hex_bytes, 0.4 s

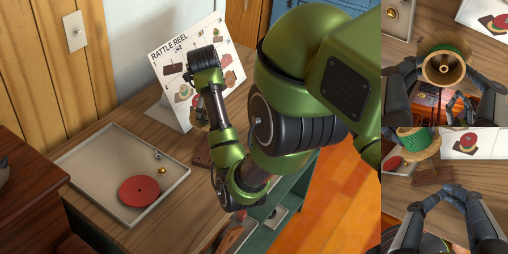R 218 837 963, -80 57 19, 31 13 94, 0, tips 0 -3 145, 12 5 147, -12 5 146. L 61 790 958, -1 100 0, 37 1 93, 64, tips 0 41 142, 12 -41 144, -12 -40 143. Base. Camera 941, 0 67 75, 100 0 0

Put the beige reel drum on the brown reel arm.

7FE8037FD800800800FFF8008008008008008008008008007A183E84C8008008009C0800800800800800800800800800800800800
